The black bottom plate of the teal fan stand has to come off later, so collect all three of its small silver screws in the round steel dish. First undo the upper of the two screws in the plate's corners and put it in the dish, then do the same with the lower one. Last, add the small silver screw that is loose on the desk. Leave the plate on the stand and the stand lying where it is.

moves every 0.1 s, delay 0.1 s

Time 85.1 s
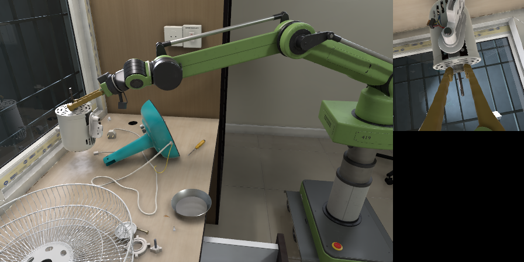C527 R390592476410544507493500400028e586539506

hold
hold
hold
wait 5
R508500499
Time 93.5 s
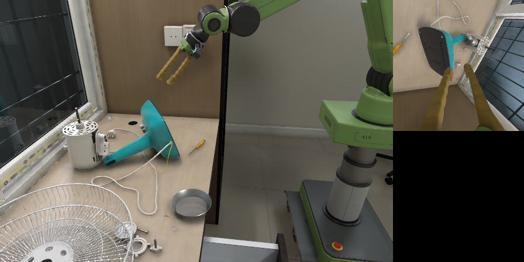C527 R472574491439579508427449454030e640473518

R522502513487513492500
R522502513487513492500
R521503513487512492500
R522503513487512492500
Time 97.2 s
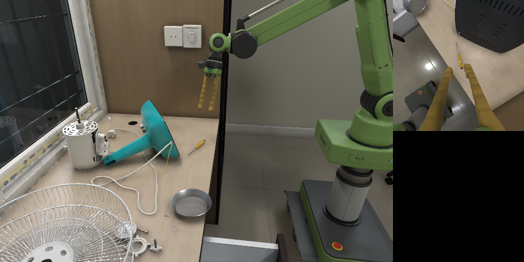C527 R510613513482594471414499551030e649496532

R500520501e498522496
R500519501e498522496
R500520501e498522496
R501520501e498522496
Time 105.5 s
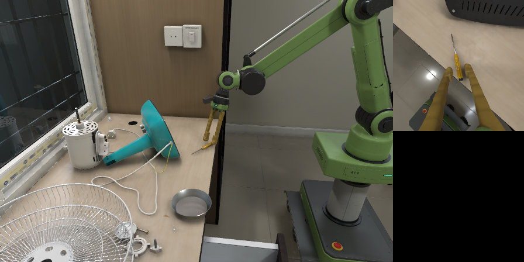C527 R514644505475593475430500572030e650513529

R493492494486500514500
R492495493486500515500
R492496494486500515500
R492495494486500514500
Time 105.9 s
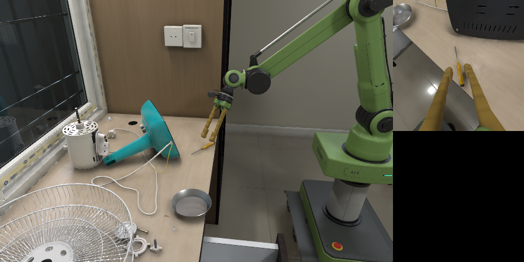C527 R511640502458581459430500572030e653512531

R493496495485500514500
R494497495485500514503
R495497496486500514503
R496498498486500515503
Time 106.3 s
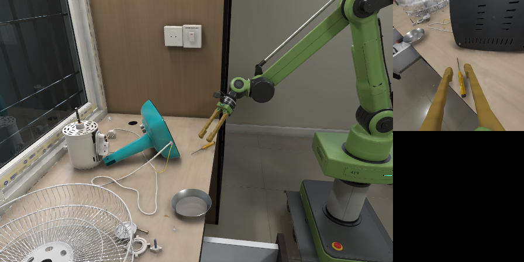C527 R508639499444561445430500572030e650513533

R498499500486500515500
R499500500486500514500
R499500501486500514500
R499501501486500514500
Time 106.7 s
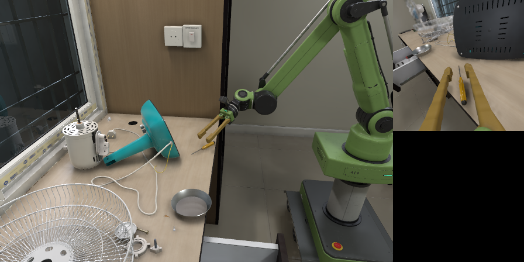C527 R507638498433536435430500572033e641518536

R500500500486499513500
R499500500487499512500
R499500501490500510500
R500500501493500507500
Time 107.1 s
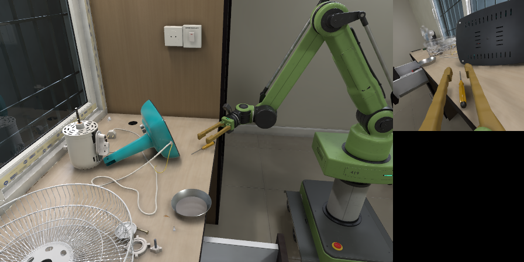C527 R507638498429509430430500572033e627527539

hold
hold
hold
hold
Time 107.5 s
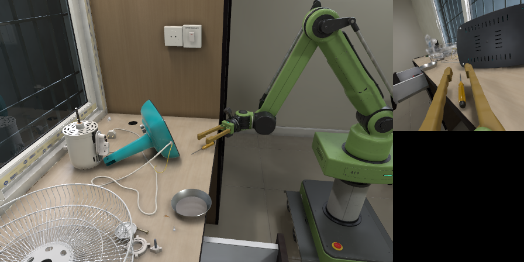C527 R507638498428500430430500572033e622531540

hold
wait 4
R499506500
R498513499500499500500
R497515498
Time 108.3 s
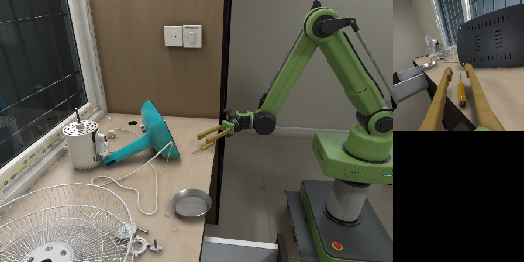C527 R507639498428500430430500572033e621532540

R498512499500499500500
R499509500
R500507501
hold
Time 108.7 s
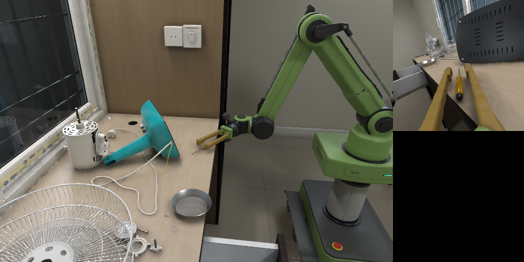C527 R506645497429500429429500571033e616536540

R500501501
R500500501
hold
hold
hold
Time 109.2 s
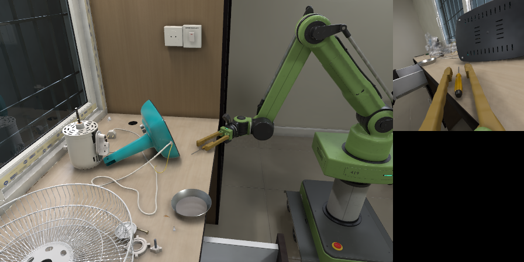C527 R506646497429500429429500571033e615537540

R500500501
hold
R500501501
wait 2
R500500500
R500501500
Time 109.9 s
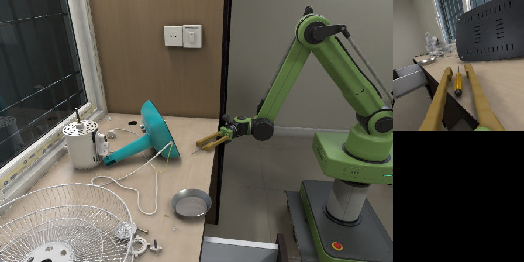C527 R506646497429500429429500571033e615537540

R500501501
hold
R500500501
R500501501
hold
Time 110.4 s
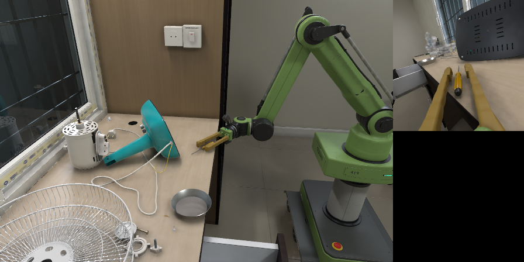C527 R506647497429500429429500571033e615537540

hold
R500500501
hold
R500501501
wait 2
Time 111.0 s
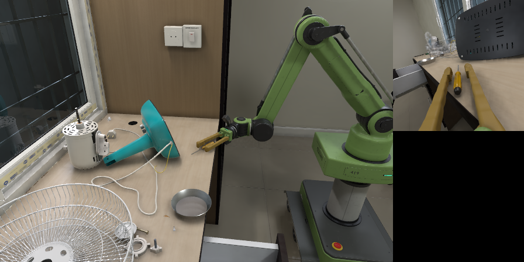C527 R506648497429500429429500571033e614538540

R500499501
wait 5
R500500500500500500467
hold
R500499501
hold
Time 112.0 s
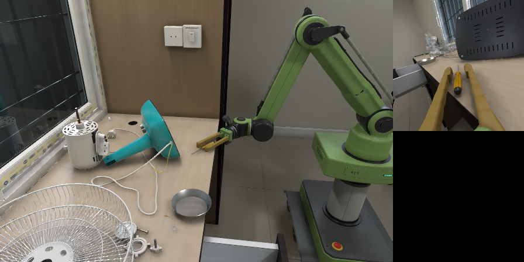C527 R506648497429500429429500571028e614538540

hold
hold
hold
hold
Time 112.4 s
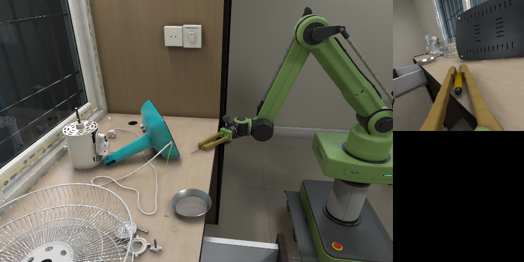C527 R506647497429500429429500571010e614538540

hold
hold
hold
R501488501
R501476500
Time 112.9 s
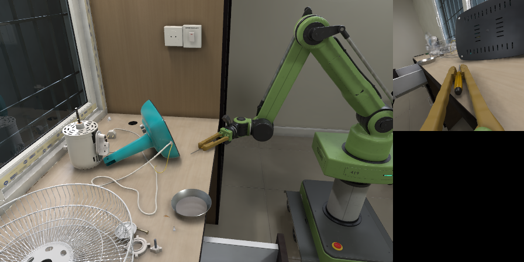C527 R506647497429500429429500571010e614538540

R505463499
R508457498
R511456495503502500500
R509460493508503499500
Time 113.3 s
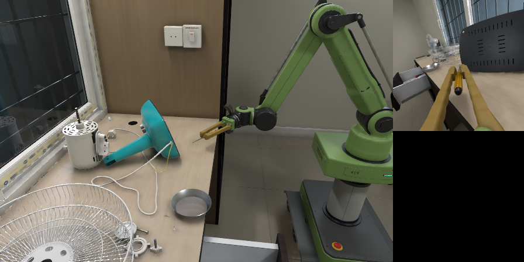C527 R508632496429502429429500571010e626528539

R506467492512504498500
R502477493515505497500
R498484493516506497500
R497486493517506498500
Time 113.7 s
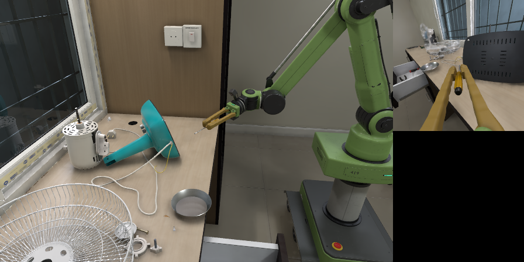C527 R510620492426518435433488573010e648514534

R495486493518507499500
R492485494518507501500
R490485494518506503500
R488485495518505504500
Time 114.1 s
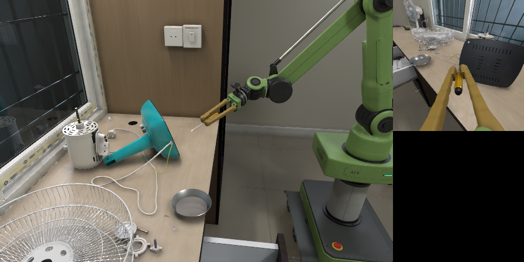C527 R507614489421534449440469574010e664508530

R487485494517505505500
R485484495517505506500
R482484495517504508500
R481483496516503510500
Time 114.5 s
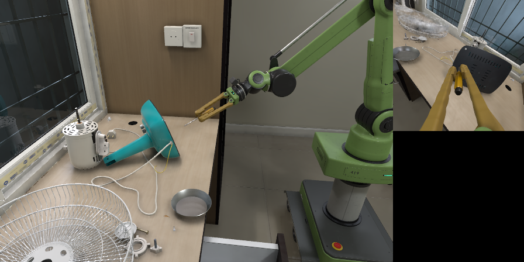C527 R501607486415539464448447566010e670506527

R480485496515502510500
R481486497514502509500
R484489498511502508500
R488492500508501506500
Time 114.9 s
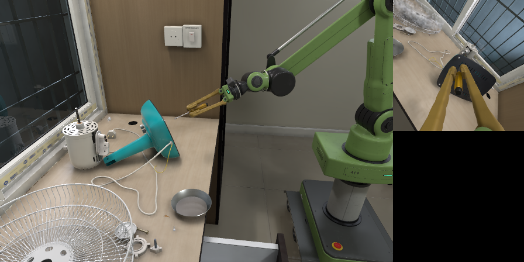C527 R493601484409534475458427554010e668507525

R494495501504500503500
hold
R500499502
R499500502500500500500
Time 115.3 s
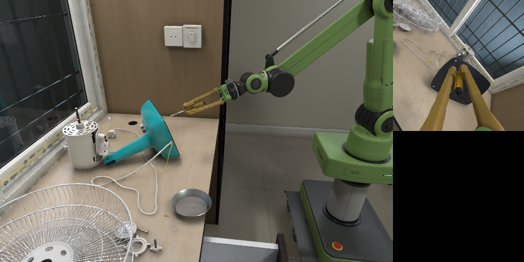C527 R491599483408531477461423550010e667507524

hold
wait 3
R500500503
R500500504
hold
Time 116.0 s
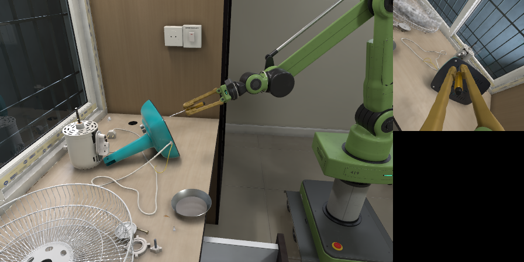C527 R490600483408531478461422550010e667507524

hold
hold
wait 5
R500499502498501499500
R499500501496502499500
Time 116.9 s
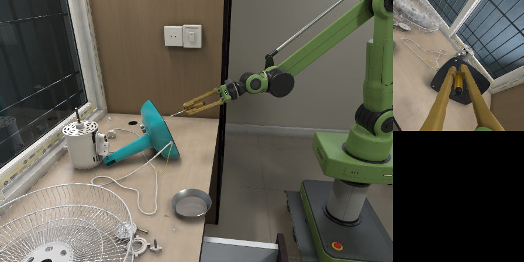C527 R490600483408531478461422550010e667507524

R499500500494502499500
R499500500494502499500
R500499500494502499500
R499500500494503498500
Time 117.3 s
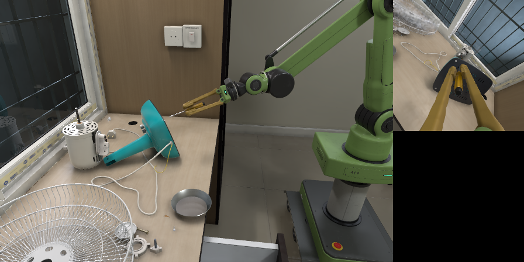C527 R490600483408531478462427557010e666507523

R499500501494503498500
R499500501495502499500
R499500500495502499500
R499500500494502499500
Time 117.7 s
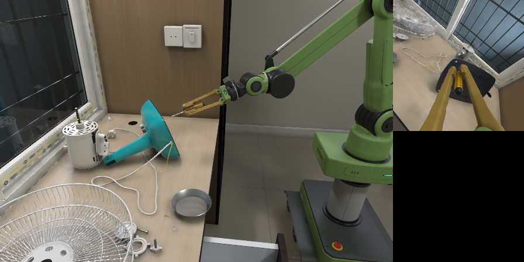C527 R490600482407531479463433564010e666508523

R499500500494502498500
R499500500494502498500
R499500500494503499500
R499499500494503499500
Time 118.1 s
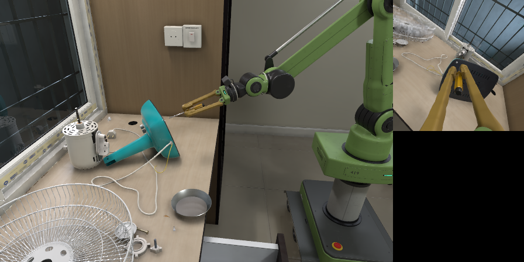C527 R489600481407531480464439571010e666508523

R499499500494502499500
R499500500494502498500
R499500500495502498500
R499500500495502499500
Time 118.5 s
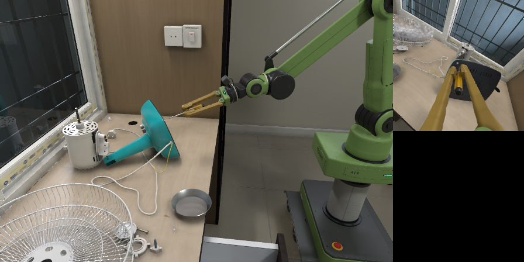C527 R489600480407531481466446577010e665508522

R499500501494503499500
R499500501494503499500
R500499500494502499500
R499500500494502499500
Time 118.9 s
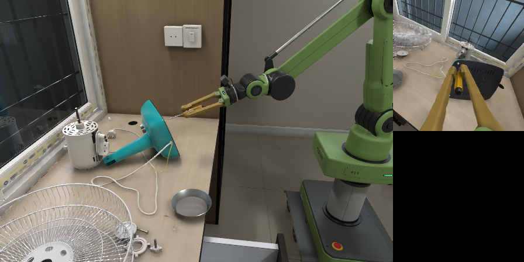C527 R489600479407531482468453582010e665508522

R499500500495502498500
R499500501496502498500
R500499501497501499500
hold
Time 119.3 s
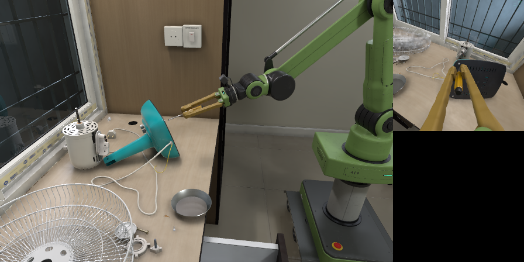C527 R488600479407532482470460586010e665508521

hold
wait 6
R499500502
R498500502
hold
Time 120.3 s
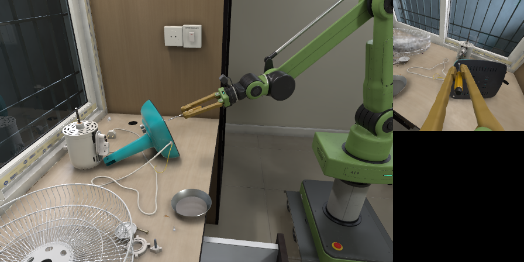C527 R488600478407532482470461587010e664508521

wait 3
R499500501
hold
hold
R499500502
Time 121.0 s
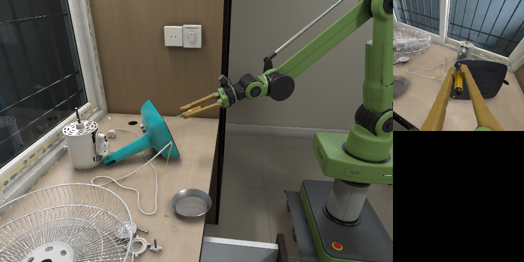C527 R488601478407532482470461587010e664508521

hold
hold
R499499502
hold
